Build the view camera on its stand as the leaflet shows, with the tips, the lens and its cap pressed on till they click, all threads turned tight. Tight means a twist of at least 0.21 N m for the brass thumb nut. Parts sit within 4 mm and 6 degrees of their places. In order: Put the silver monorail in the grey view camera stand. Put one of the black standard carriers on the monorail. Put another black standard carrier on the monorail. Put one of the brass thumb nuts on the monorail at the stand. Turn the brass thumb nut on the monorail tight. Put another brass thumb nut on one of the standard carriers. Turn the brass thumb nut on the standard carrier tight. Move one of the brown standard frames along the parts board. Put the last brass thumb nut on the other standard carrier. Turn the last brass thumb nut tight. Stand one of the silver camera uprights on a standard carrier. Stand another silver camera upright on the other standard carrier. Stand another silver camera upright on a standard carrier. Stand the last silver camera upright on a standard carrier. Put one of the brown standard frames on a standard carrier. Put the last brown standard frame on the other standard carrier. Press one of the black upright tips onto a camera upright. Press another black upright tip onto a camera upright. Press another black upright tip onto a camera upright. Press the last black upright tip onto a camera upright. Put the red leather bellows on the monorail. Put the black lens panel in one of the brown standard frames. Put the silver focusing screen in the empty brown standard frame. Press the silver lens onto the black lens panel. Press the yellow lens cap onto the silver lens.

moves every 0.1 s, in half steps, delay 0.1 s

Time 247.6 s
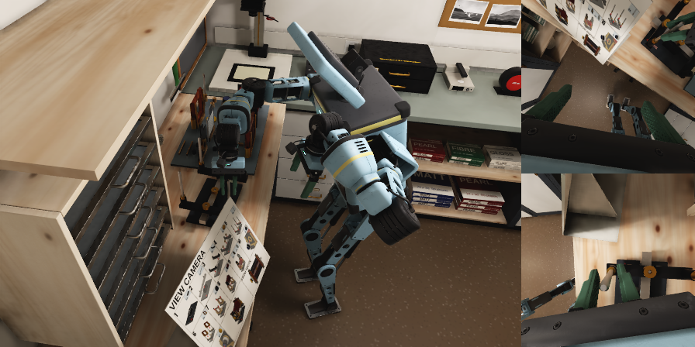C542 R479740491502592462400501497029e498696586 L535705466474596494479500598110e591682412

R498412508500502500500
R494422532503510497500e502454517
R484450570508522494500e491462553
R478478598510530494500e483476576
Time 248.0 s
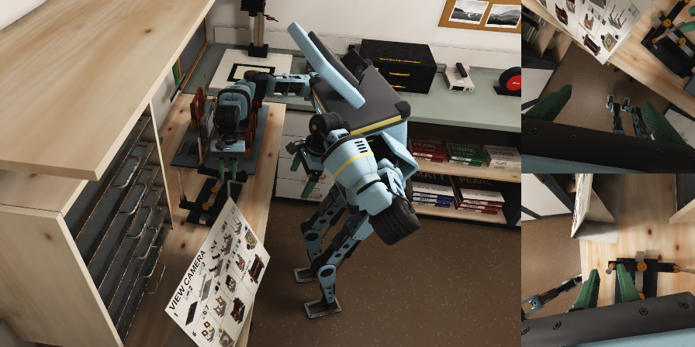C542 R478723496501593463400502503029e498686591 L535705466474596494479500598110e591682412

R476490605508534494500e484484589
R476490603508534494500
R477496599510534494500
R477496599510534494500
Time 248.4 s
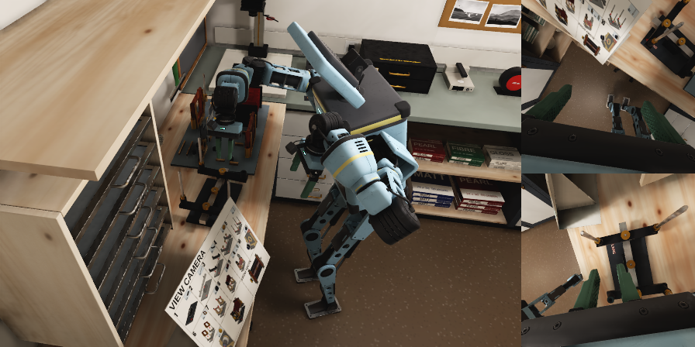C542 R473720519497595469404506528029e496684610 L535705466474596494479500598110e591682412

R477498601508534494500e503490577
R476498605507532496500e507490578
R476498605507532496500e512490577
R476502605507532496500e513498573
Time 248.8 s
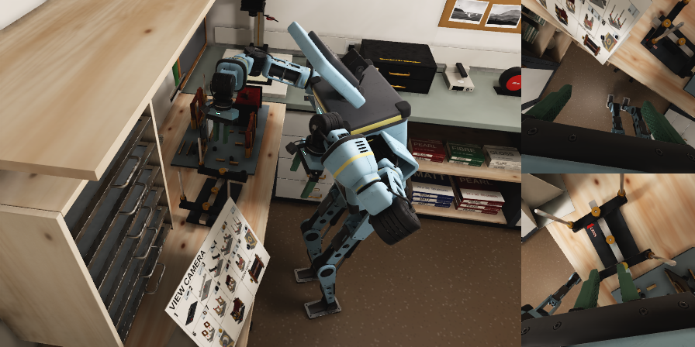C542 R468719541493597476415507552029e497682627 L535705466474596494479500598110e591682412

R476498605507530498500
R478498604506530500500
R478500606506530500500
R476502605506528500500e525500564
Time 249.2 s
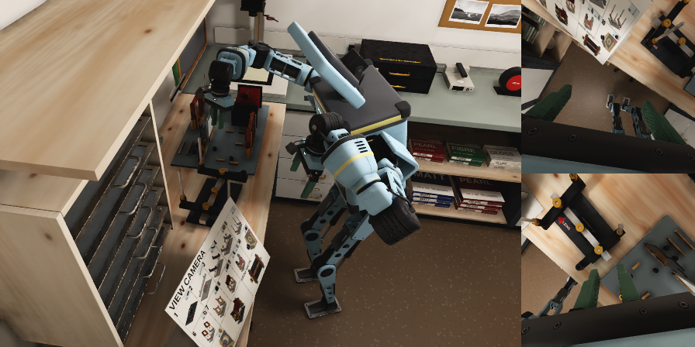C542 R463719564490598482430505571029e501683643 L535705466474596494479500598110e591682412

R476504605506528500500
R476502603504528499500
R476502603504528501500
R476502605506528501500
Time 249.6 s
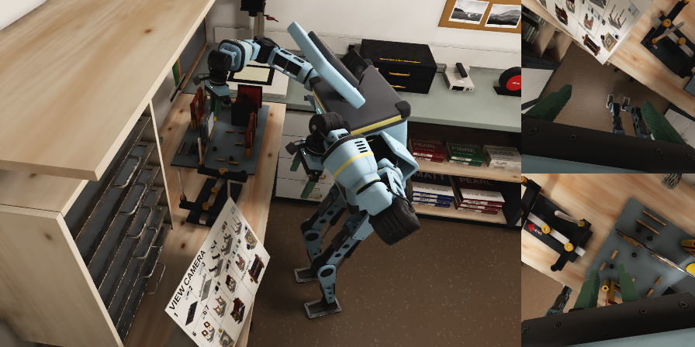C542 R457720587487598488446503584029e508685657 L535705466474596494479500598110e591682412

R478504606506528501500e533504549
R476504605503528503500
R476504603503528503500
R476506603503528503500
